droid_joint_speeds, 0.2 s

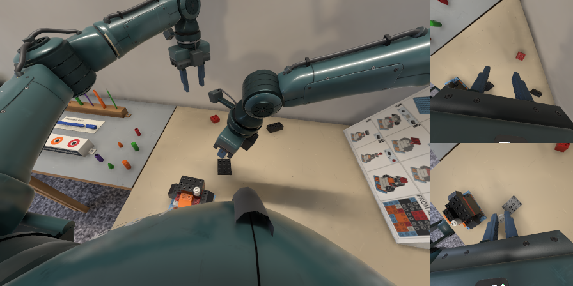R joints 111 18 -111 115 93 -54 28, 372 34 144, 12 28 -95, 93 -37 1, 15. L joints 92 24 -78 63 87 -101 85, 581 167 210, -1 -2 -100, 72 -69 1, 49. Torso joints 330. Base. Head 10 50. Camera 105 13 494, 63 11 -76, 17 -99 0

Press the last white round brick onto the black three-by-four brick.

[0.03, -0.49, 0.30, 0.06, 0.15, -0.03, -0.20, 1.00, 0.00, 0.00, 0.00, 0.00, 0.00, 0.00, 0.00, 0.56, -0.001, 0.000, 0.000, 0.00, 0.00, 0.00]
